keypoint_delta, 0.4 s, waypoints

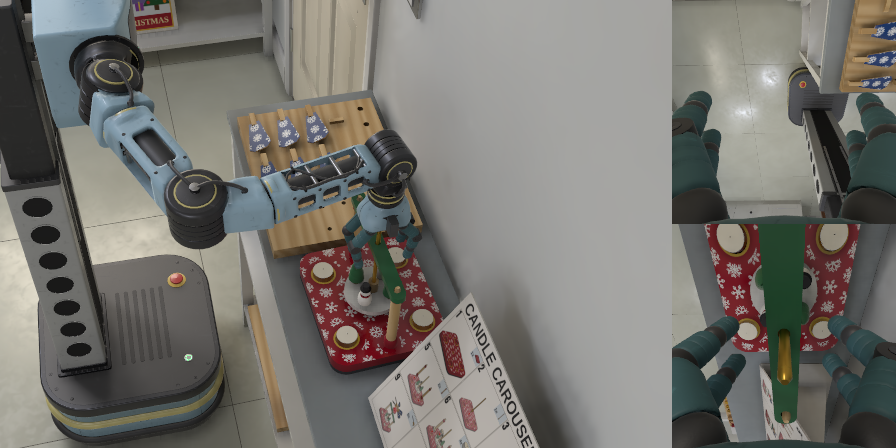R 123 1288 1050, 0 100 -1, 96 0 27, 70, tips 19 -43 131, 19 43 131, -19 43 131, -19 -43 131. L -112 1155 1722, 0 100 0, 23 0 -97, 112, tips 19 66 131, 19 -66 131, -19 -66 131, -19 66 131. Base. Camera 1475, 3 76 65, 100 -4 0

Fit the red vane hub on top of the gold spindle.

R500430509496501497504501504t500500500i500500500m500500500r500499500 L500500500500500500500500500 B500500500
